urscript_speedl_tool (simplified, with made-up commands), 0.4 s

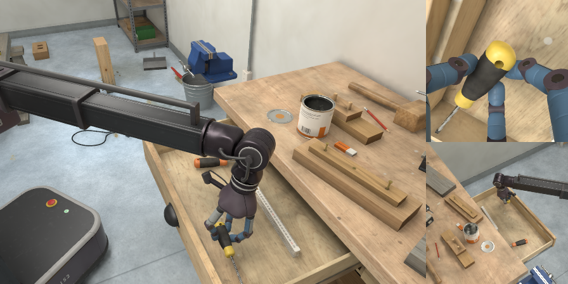R 35 647 477, -20 98 -9, 89 22 39, 24, tips 0 -29 146, 13 8 146, -13 7 145. Camera 1406, 0 61 79, 100 0 0

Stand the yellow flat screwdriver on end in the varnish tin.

speedl(in_tool([-0.001, -0.022, -0.096, -0.01, 0.00, 0.00]), a=5)
rq_move(239)
set_thumb([0.000, 0.000, 0.000])
set_index([0.000, 0.000, 0.000])
set_middle([0.000, 0.000, 0.000])
